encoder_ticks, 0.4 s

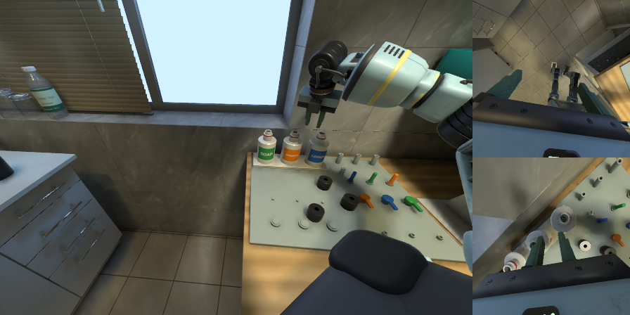R joints 156 71 -111 89 -101 98 -99, 517 -569 207, 13 -33 -94, -92 -38 0, 28. L joints 15 136 53 112 141 -95 53, 363 236 350, 0 0 -100, 0 -100 0, 110. Torso joints 340. Base. Head -33 36. Camera 210 -47 455, 68 -44 -59, -54 -84 0
3818,2858,782,3057,904,3167,916,28,2222,3590,2656,3328,3652,972,2653,110,340,0,0,2048,1674,2463

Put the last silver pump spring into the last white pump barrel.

3827,2989,813,3021,963,3222,778,28,2222,3590,2656,3327,3652,972,2653,110,340,0,0,2048,1674,2463
